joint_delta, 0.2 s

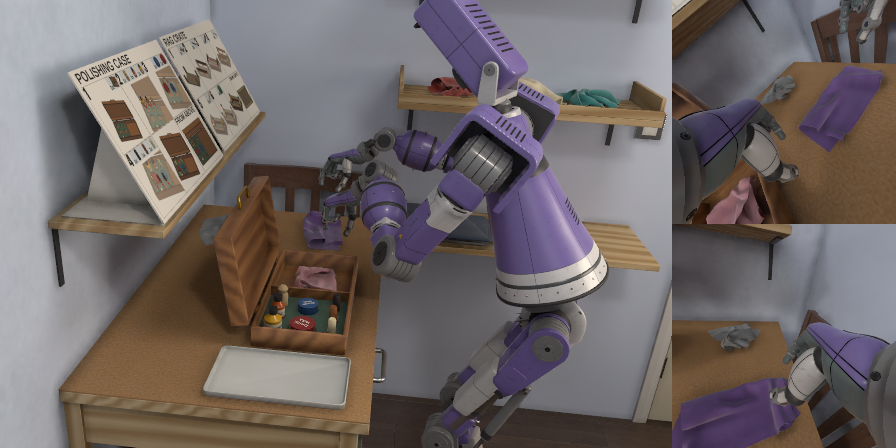R joints 44 46 -13 93 56 -52 28, 585 -300 133, 19 43 -88, 98 -17 13, 29, tips 15 17 124, 15 77 125, 6 43 74, -10 40 66. L joints 51 -1 -55 101 -11 -94 53, 472 -87 92, 9 0 -100, -100 0 -9, 29, tips 15 -16 124, 15 -77 126, 6 -44 74, -10 -40 66. Torso joints 464. Base. Camera -147 1474 826, 34 -85 -39, -92 -39 5

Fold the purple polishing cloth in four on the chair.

R497502521466612512434499t500500500i500500500m500500500r500500500 L526486472447502487576501t500500500i500500500m500500499r500499499 B500500500
